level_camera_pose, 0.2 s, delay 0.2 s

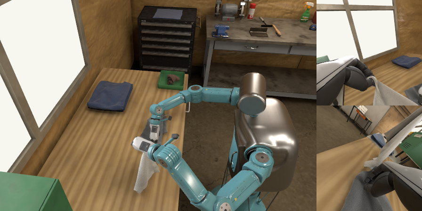R -11 1130 977, -1 100 -4, -20 -4 -98, 1, tips 16 44 122, 22 61 126, 5 57 124. L -67 798 689, -9 81 58, 92 29 -26, 0, tips 17 -41 124, 22 -54 125, 5 -51 123. Base. Camera 1979, 0 64 77, 100 -1 0
R497783494499600496480496402001t500500500i500500500m500500500 L483699422491581558592529474000t500500500i500500500m500500500 B500500500

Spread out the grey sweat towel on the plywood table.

R498784496500600497480497402000t504530482i498473487m500489495 L483696420490580559592530475000t504465480i497524487m500508495
